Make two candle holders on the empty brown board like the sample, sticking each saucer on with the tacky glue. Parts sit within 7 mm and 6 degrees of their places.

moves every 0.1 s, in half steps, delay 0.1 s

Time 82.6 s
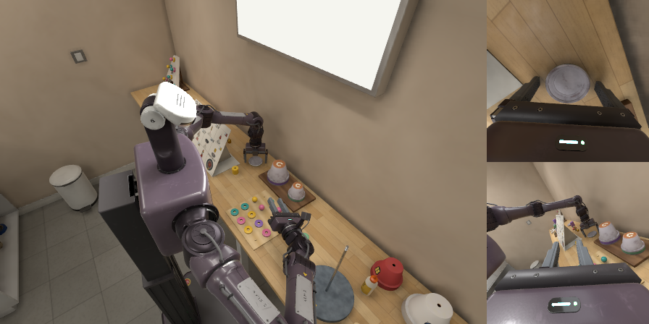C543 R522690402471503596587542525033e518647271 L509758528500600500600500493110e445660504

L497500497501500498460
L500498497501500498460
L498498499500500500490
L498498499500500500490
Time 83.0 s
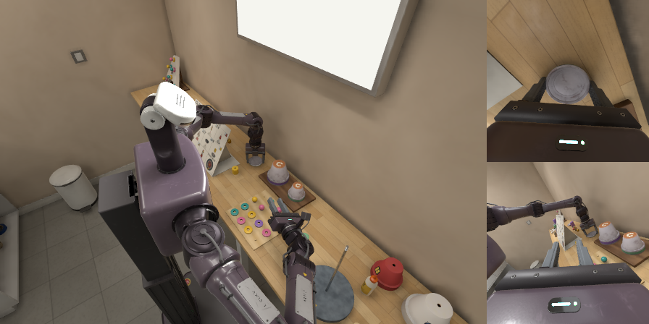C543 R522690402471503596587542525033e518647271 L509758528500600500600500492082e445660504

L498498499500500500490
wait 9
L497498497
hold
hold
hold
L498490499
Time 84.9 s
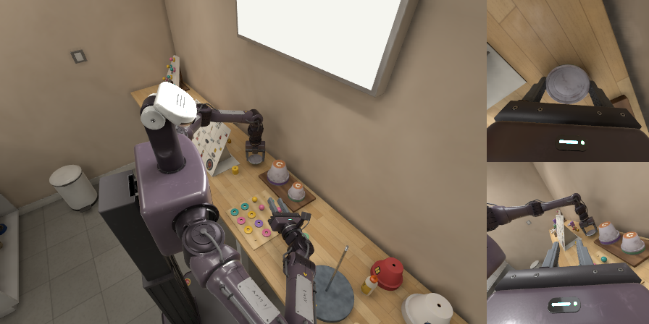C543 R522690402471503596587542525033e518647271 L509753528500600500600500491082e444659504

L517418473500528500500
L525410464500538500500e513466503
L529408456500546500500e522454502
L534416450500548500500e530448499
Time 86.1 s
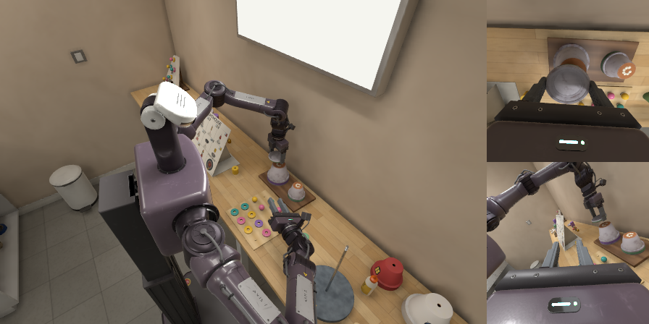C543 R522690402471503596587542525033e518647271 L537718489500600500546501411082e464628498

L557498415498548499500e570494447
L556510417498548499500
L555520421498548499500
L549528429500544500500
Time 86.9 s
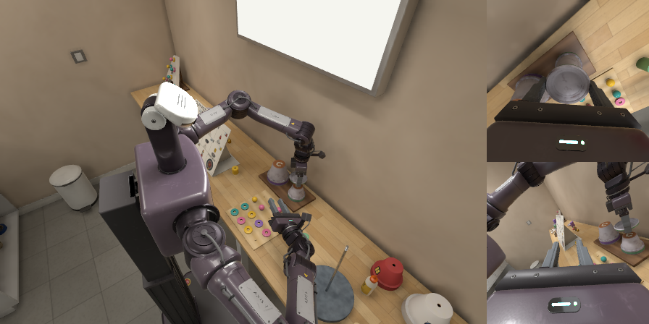C543 R523690401471503596587542525033e518647271 L559725459500600500485500401082e489630476

hold
hold
hold
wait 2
L496498502
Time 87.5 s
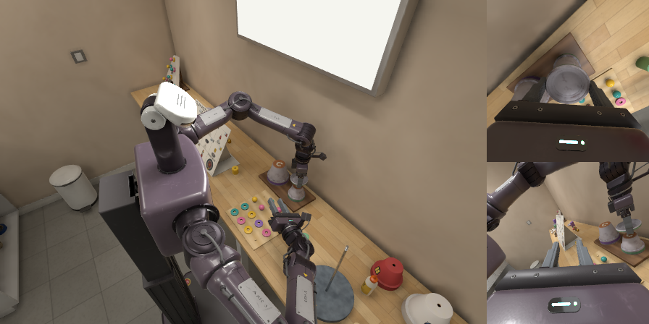C543 R522690402471503596587542525033e518647271 L559726458500600500484500401082e490631474

L495498503
hold
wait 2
L497504500
L497510500
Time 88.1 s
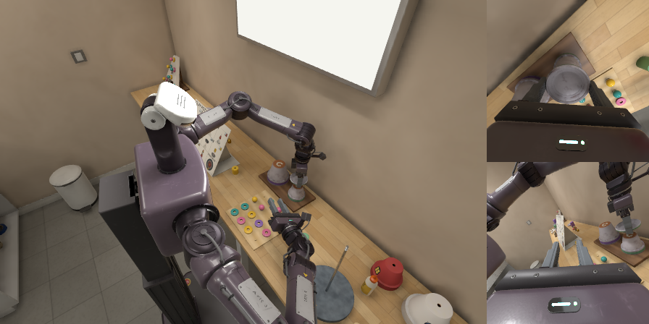C543 R522690402471503596587542525033e518647271 L559726459500600500484500401082e490631475

L496520502
L496526502500502500500
L497526500
L499522502e508510491
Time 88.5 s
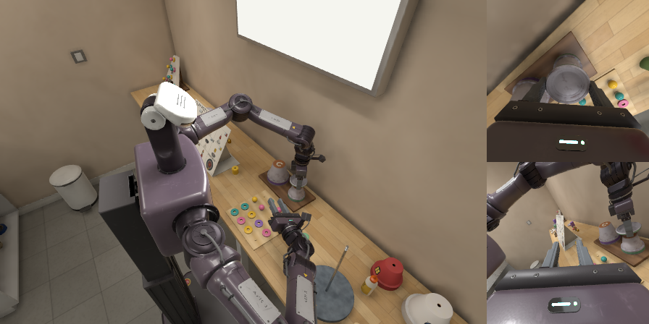C543 R522690402471503596587542525033e518647271 L559730459500600500483500401082e490633474

L496516502
L497512500
L497508500
hold
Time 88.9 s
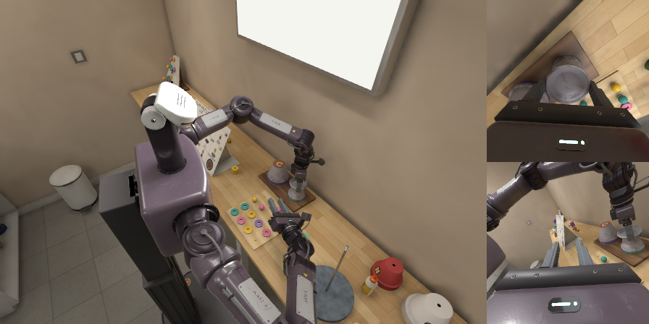C543 R522690402471503596587542525033e518647271 L559734459500600500483500401082e491635473

hold
L497502500500500500529
hold
hold
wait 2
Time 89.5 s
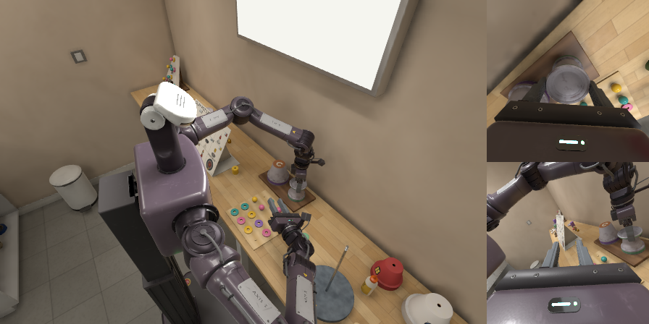C543 R522690402471503596587542525033e518647271 L559735459500600500483500401081e491635473

hold
hold
hold
hold
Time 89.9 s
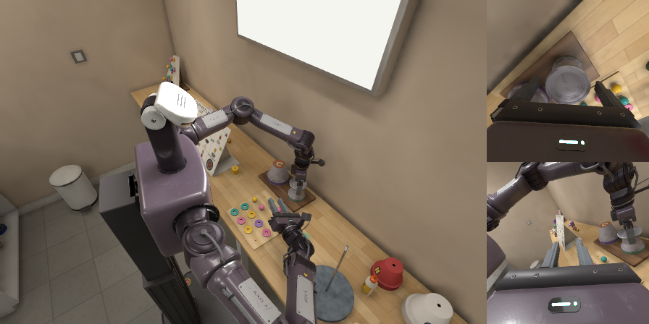C543 R522690402471503596587542525033e518647271 L559735459500600500483500401110e491635473

hold
hold
L496490502
L496478502
L496462502
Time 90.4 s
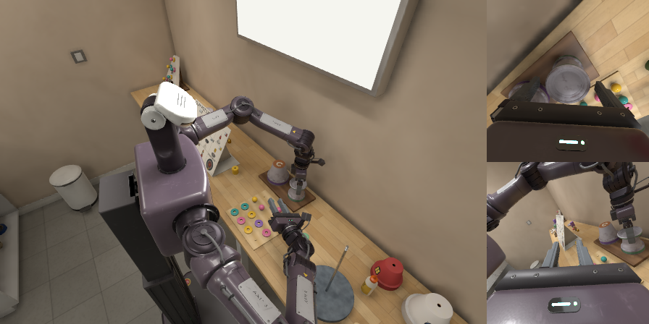C543 R523690402471503596587542525033e518647271 L559734459500600500483500401110e491635473

L494446501498500499460
L494428501500500500460
L494418501500500500460
L497410500e494454492
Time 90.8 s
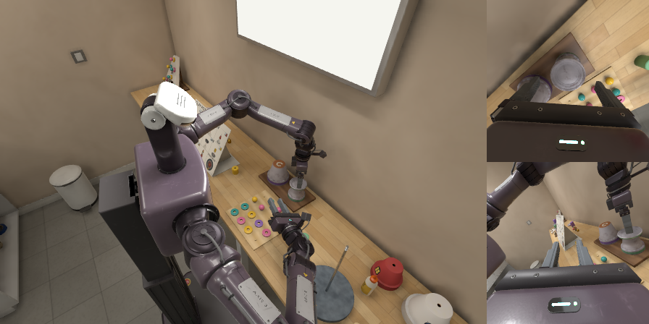C543 R522690402471503596587542525033e518647271 L559720459500600500483500401110e489629475

L496408502e492442485
L496406502500500500460e492438478
L496406499500500500460e490438474
L496414499500500500460e493446471
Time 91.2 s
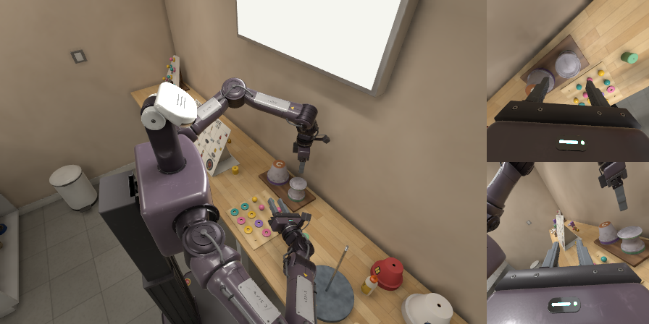C543 R522690402471503596587542525033e518647271 L559700459501600499483500401066e486616474

L496428502500500500473e496460473
L496450502e501474477
L496470502e503484481
L496486502
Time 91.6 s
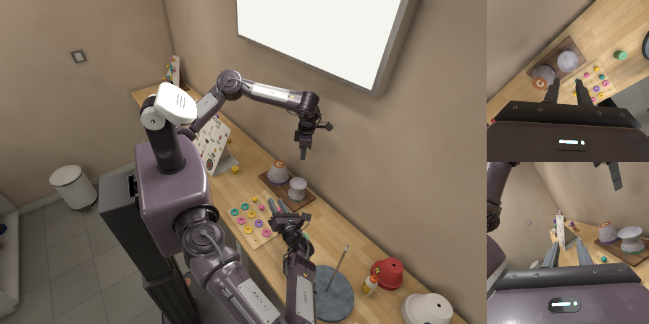C543 R522690401471503596587542525033e518647271 L558686459501600500483500401032e483606469

hold
hold
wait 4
L497502500
hold
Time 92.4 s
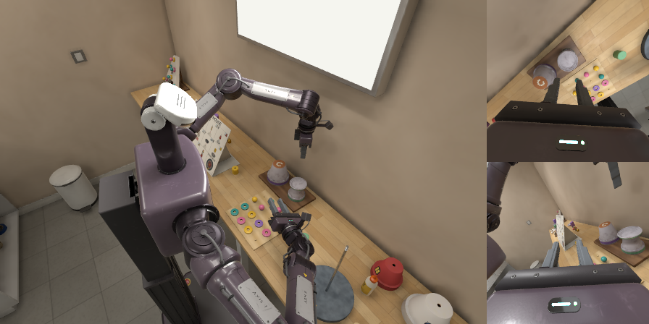C543 R522690402471503596587542525033e518647271 L558685459501600500483500401032e483605469

hold
L496498502
hold
B499503501
B498509502
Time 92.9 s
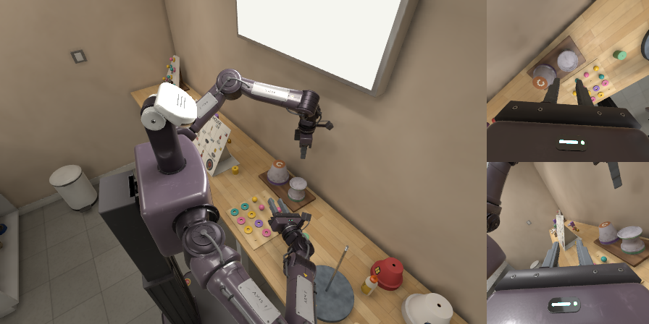C543 R522690402471503596587542525033e518647271 L559685459501600500483500401032e483605469

L495498503500500500500 B497517503
B496524504
B494530505
B493535506
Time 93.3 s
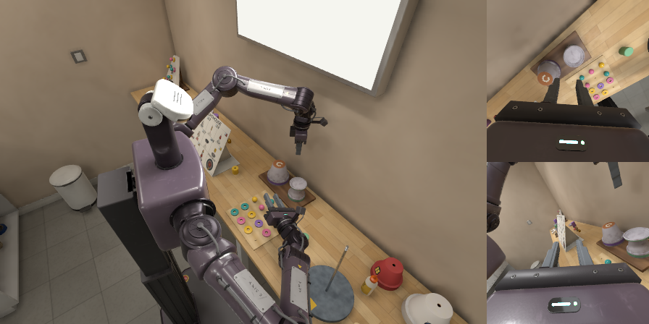C543 R519690408470503595587542526033e516647278 L554685465500600500484500401032e479605475

B492541508
B491546509
B489550509
B488555510
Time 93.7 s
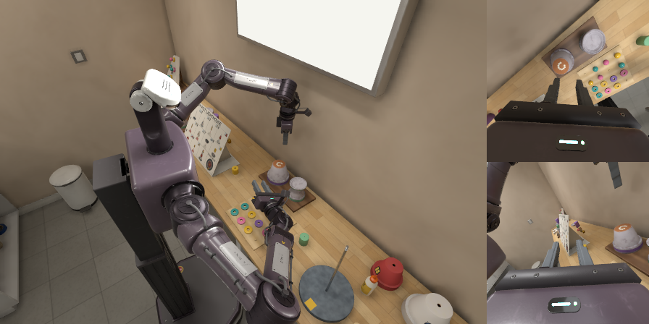C543 R506690428468503595586542528033e508647295 L540685487500600500487500401032e466605491

B488559511
B488562512
B487565512
B486567512
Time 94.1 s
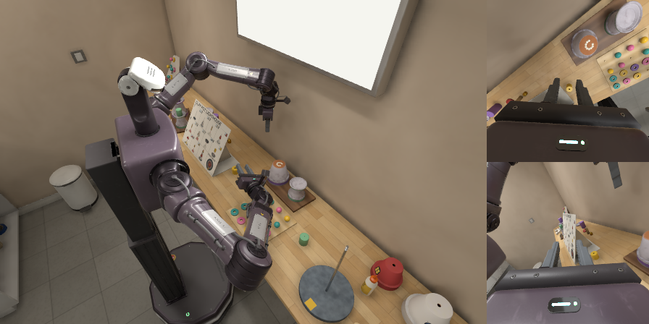C543 R489690453465503593585542531033e496647319 L521685513500600500490500400032e448605514

B486568512
B485569513
B485569513
B486569513
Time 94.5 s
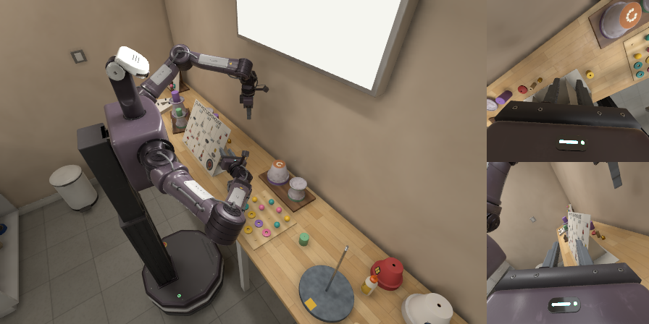C543 R469690482461503592584542534033e481647348 L498685543500600500494500400032e425605540

B486568513
B486566512
B487563511
B488560511
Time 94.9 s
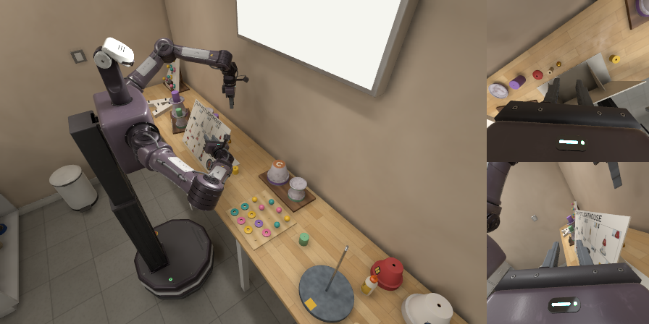C543 R450690506458503591583542537033e464647375 L477685568500600500497500400032e402605566

B489556511
B489552510
B490548509
B491543508
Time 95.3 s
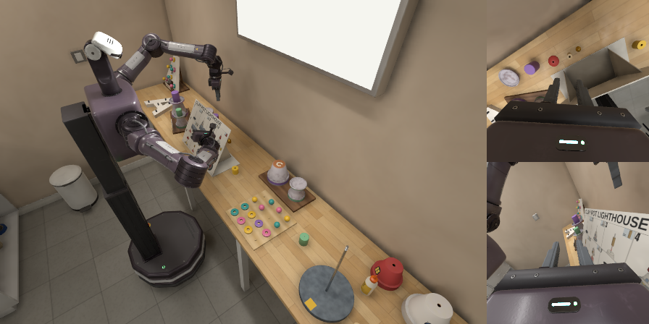C543 R429690530455503589581542540033e450647398 L454685593501600500501500400032e381605586

B493538507
B494532506
B495525504
B496518503
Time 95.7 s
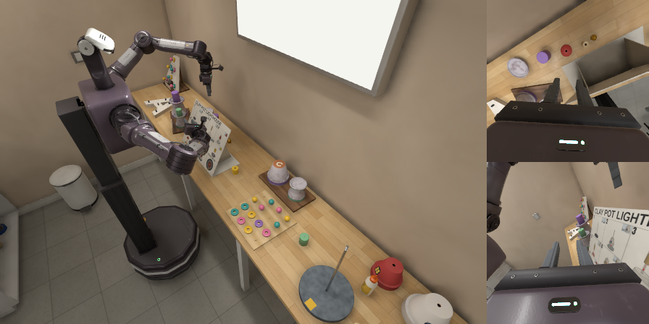C543 R417690544453503588581542542033e440647414 L441685608501600500503499400032e367605600

B498512502
B499506501
hold
hold
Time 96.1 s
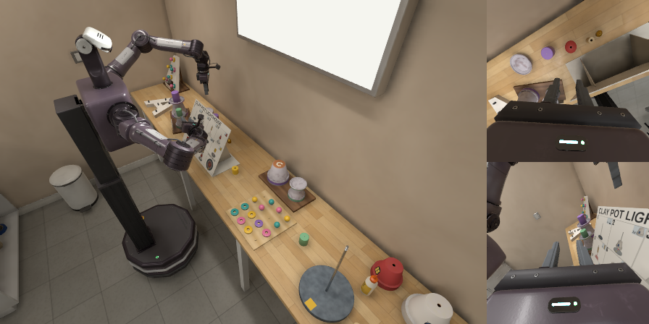C543 R413690548452503588580542542033e436647419 L437685611501600500504500400032e362605605

hold
hold
hold
L491502511
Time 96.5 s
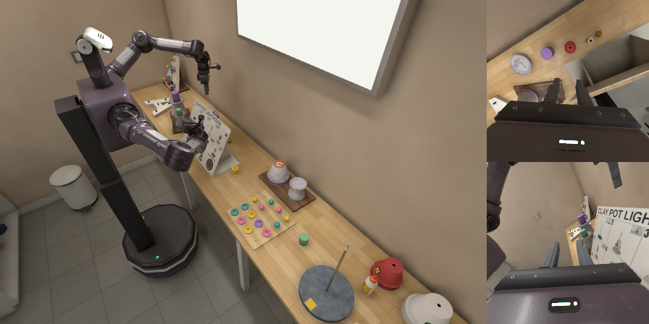C543 R414690547452503588580542542033e436647418 L438685610500600500503500400032e362605604

L489508522501496498500
L486520538501492496500
L482534553501490496500
L480550561501486496500
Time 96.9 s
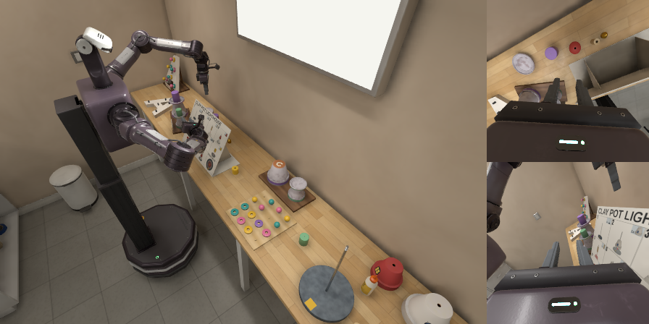C543 R414690547452503588580542542033e436647418 L436689617502600500508500400032e360606607

L480562564501484493500
L479570563501484493500
L480572559502486494500
L481574557502486494500
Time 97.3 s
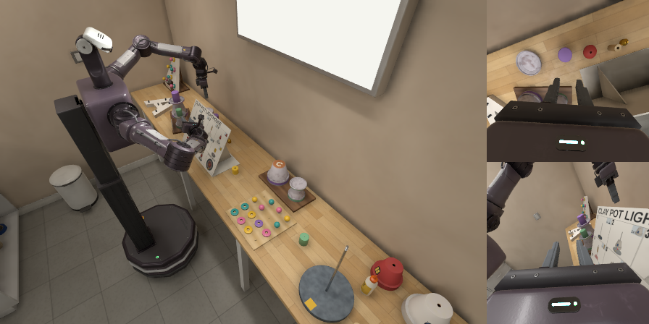C543 R414690547452503588580542542033e436647418 L432703631506600502519500402032e355614616

L482574556501484493500e489562529
L481576557502484491500e490568528
L480576559504484493500
L481574557502484494500
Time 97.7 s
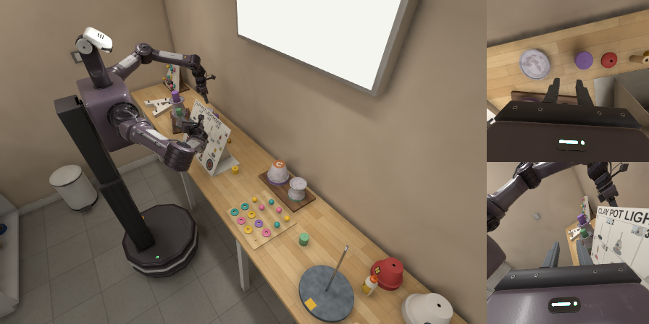C543 R414690547452503588580542542033e436647418 L428720644511599504531500405032e352626622

L482574556502486494500
L485574550502488494500
L488572542502488494500
L493564530501492496500
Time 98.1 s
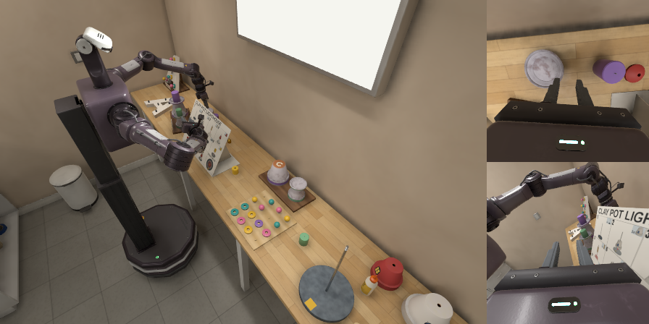C543 R414690547452503588580542542033e436647418 L425737656514599506541500409032e351637625

L496554517500496497500
L498538506501498498500
L500522500
hold
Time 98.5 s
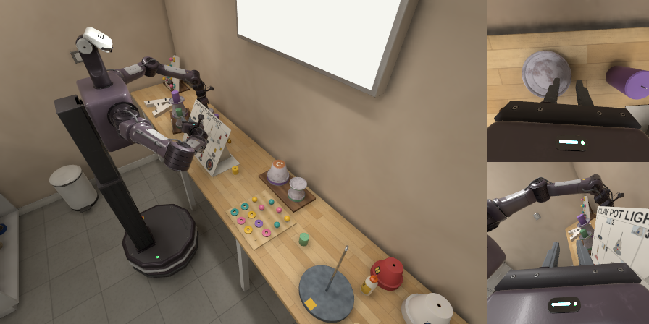C543 R414690547452503588580542542033e436647418 L425749660515599507544500410032e353646623

L497500497
hold
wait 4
L498496496
hold
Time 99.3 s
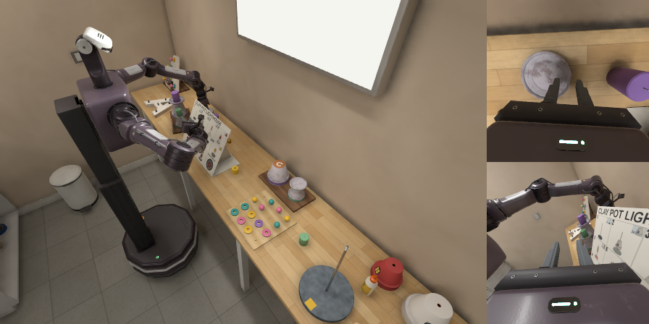C543 R414690547452503588580542542033e436647418 L425749660515599507544500410032e354647623

hold
hold
L498502499
L500506497
L499512494
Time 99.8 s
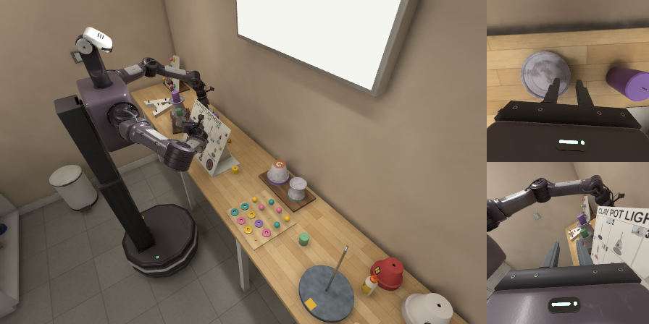C543 R414690547452503588580542542033e436647418 L425749660515599507544500410032e354647623

L501516496501498498500
L500518497
L498518499500500500468
L498512499
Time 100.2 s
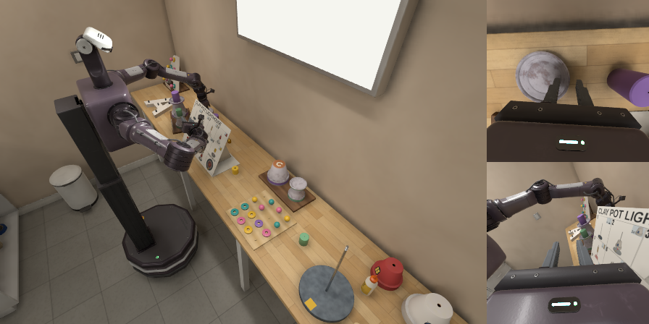C543 R414690547452503588580542542033e436647418 L426753659516598508544500410032e355649622

L497506500
hold
L497498497
hold
